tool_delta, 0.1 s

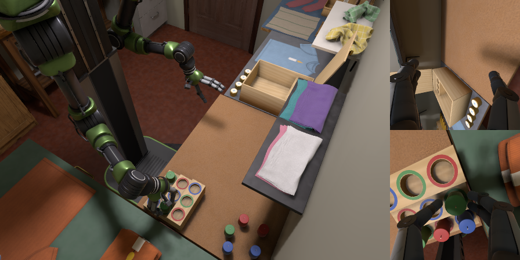R -122 1013 375, 13 98 -16, -75 0 -66, 46, tips 0 -32 146, 12 31 147, -12 31 147. L 76 908 868, 72 54 -43, -47 84 28, 126, tips 0 75 145, 12 -75 147, -12 -74 147. Base. Camera 1909, 0 81 59, 100 1 0

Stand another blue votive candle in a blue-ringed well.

R507499479500500500501t500500500i500501500m500500500 L500500500500500500500t500500500i500500500m500500499
